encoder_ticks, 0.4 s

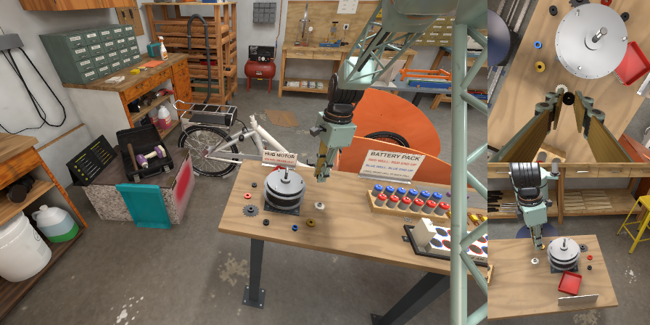R joints -14 36 99 1 44 -104, 786 197 173, 0 1 -100, 88 47 0, 23. Torso joints 148. Base. Camera 61 241 732, 74 29 -60, 36 -93 0
1884,2459,3179,2056,2554,863,23,148,0,0,2048

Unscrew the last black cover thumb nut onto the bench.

1944,2486,3191,2050,2513,1277,0,148,0,0,2048
